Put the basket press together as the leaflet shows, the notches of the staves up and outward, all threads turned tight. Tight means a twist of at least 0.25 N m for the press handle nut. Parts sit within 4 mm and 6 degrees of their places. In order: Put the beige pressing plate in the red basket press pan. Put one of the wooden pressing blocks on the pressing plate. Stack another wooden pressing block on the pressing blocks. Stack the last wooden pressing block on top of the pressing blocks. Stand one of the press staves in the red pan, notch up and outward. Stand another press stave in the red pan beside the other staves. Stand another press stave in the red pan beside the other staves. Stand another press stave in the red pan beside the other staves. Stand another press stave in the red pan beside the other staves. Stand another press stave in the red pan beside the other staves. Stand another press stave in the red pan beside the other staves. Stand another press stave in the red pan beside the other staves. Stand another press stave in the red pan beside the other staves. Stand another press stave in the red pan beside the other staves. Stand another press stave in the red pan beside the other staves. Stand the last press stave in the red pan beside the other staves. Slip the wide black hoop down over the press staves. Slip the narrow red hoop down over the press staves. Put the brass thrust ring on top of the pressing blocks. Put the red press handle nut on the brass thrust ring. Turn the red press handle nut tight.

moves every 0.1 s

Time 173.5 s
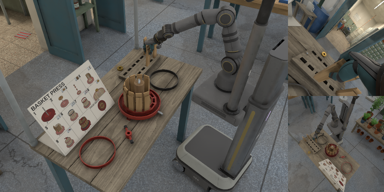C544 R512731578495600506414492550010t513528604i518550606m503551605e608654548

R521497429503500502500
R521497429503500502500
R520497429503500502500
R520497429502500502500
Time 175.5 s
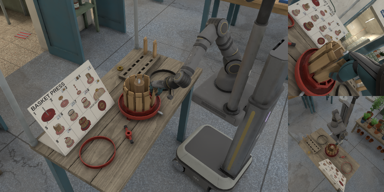C544 R519736495486597519415478549010t513528604i518550606m503551605e593660531

hold
R500500502500500501500
R500500504501501503500
R501502505
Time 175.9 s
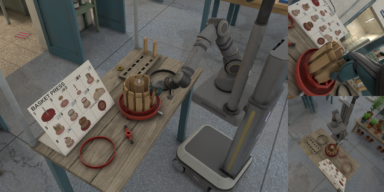C544 R519736495485597519416477549010t512528604i517550606m503551605e593660531

R501504504501501503500
R501506502
R501505500
R501504498
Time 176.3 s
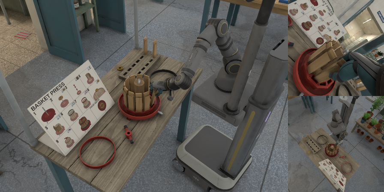C544 R519738496483596520417475549010t512528604i517550606m503551605e592660531

R501502497
R501502497
R501502496
R499503500498500498500
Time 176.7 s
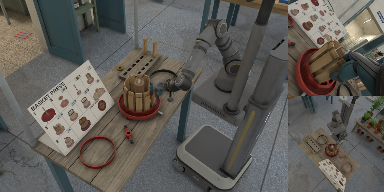C544 R520738495482596520417475549010t512528604i517550606m503551605e592661530

R496503506493500495500
R492505513489501492500
R490506517486501490500
R490508515487501491500
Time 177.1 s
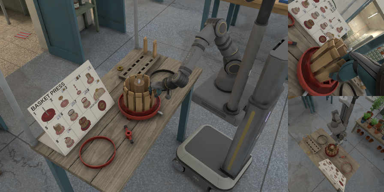C544 R518740497489599511416485551010t512528604i517550606m503551605e592660533

R492508512490500493500
R495508507494500496500
R498506504
R500504502499500499500
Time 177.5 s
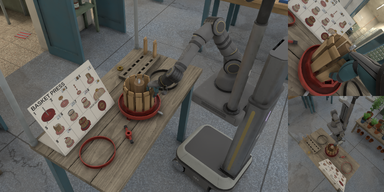C544 R516743499496600503415495553010t512528604i517550606m503551605e591661536

hold
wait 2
Rt500502500i500498500m500499500
Rt501500500i500500501m500500501
Rt500499500i500501500m500501500
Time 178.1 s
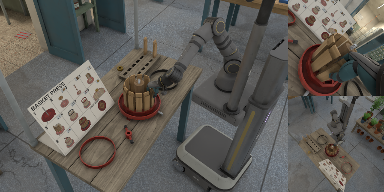C544 R516743499496600502415496553011t512527605i518551607m503551605e591661536

Rt500498500i500502500m500502500
Ri500503499m500503499
Rt500497500m500504500
Rt500494499i500508499m500506500
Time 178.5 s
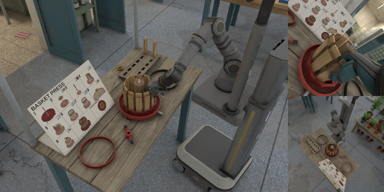C544 R516744499496600502415496553016t512525605i518553606m503554605e591661536

Rt500495500i500506500
hold
hold
R500493501t501498500i500501500m500501500
R500482501499500499500
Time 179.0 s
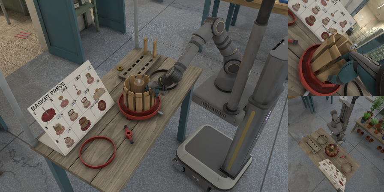C544 R516744499496600502415496553026t512520605i518559606m503559605e591661536

R500467502499500498500
R500453502498500498500
R500449502498500498500
R500454501498500498500
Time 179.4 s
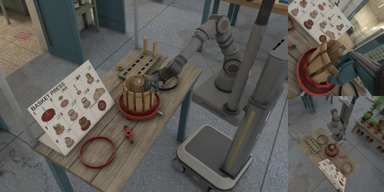C544 R516731499498600501415498553028t513519605i518559606m503559605e596658537

R501467501499500498500
R501481500
hold
R500497501
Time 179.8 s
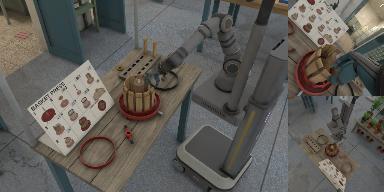C544 R516723499500600500415500553028t513519605i518559606m503559605e599657537

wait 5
R500499502
hold
hold
hold
hold
R501495502e499497503
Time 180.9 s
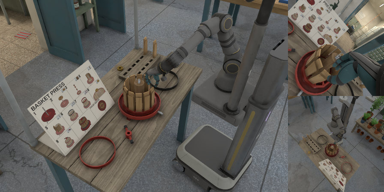C544 R516723499500600500415500553028t513519605i518559606m503559605e599657537

R501488502e499489503
R501478502e499480502
R500469501e501473500
R500466501e501471500
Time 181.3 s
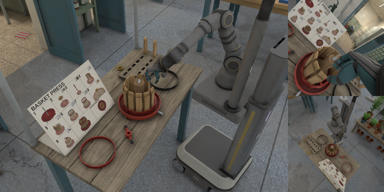C544 R516716499500600500415500553028t513519605i518559606m503559605e599652537

R500467501e501471500
R500469501e500472500
R500471501e500472500
R501472501e500472500
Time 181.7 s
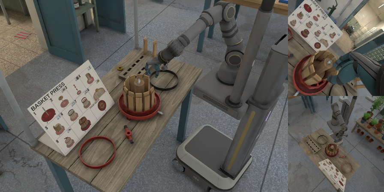C544 R516707499500600500415500553028t513519605i518559606m503559605e599643537

R501476502e499472500
R501483502e498477501
hold
hold
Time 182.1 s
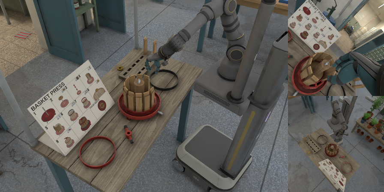C544 R516701499500600500415500553028t513519605i518559606m503559605e598635537

hold
hold
B499501500
B493509500
B485520499
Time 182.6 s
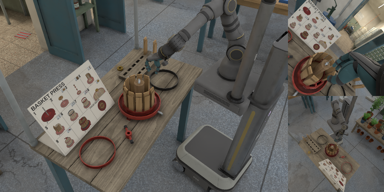C544 R516701499500600500415500553028t513519605i518559606m503559605e598635536

R500499498 B478529499
B478528499
B485519500
hold
